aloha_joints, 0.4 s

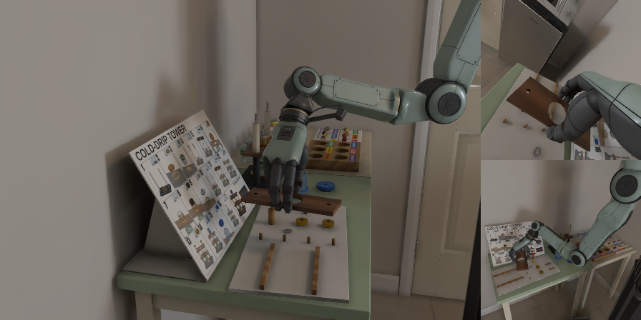R joints 13 13 92 31 -83 -55, 611 -8 128, 0 0 -100, 72 70 0, 68, tips 19 10 149, 31 97 150, 9 97 150, -13 51 68. Torso joints 781. Base. Camera 1053 879 529, -33 -89 -30, -94 35 -1
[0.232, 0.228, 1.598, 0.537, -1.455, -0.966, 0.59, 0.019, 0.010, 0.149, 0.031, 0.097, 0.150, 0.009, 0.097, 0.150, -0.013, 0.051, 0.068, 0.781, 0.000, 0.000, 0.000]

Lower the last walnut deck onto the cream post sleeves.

[0.374, 0.200, 1.810, 0.477, -1.562, -0.769, 0.47, 0.020, 0.033, 0.147, 0.030, 0.086, 0.149, 0.008, 0.085, 0.148, -0.013, 0.051, 0.068, 0.781, 0.000, 0.000, 0.000]
